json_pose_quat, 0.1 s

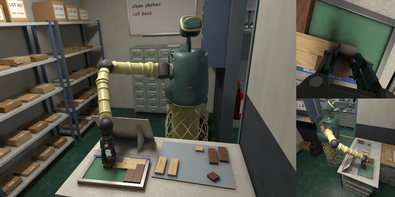R 792 -556 63, 16 -1 -99, -8 -100 0, 48. Base. Camera 1777 -174 860, -93 -10 -36, -9 99 -5
{"arm": {"position": [0.792, -0.556, 0.063], "rotation": [0.003, 0.996, -0.038, 0.079], "gripper": 0.048}, "base": [0.000, 0.000, 0.000]}

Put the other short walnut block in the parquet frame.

{"arm": {"position": [0.790, -0.553, 0.061], "rotation": [0.003, 0.996, -0.038, 0.080], "gripper": 0.039}}
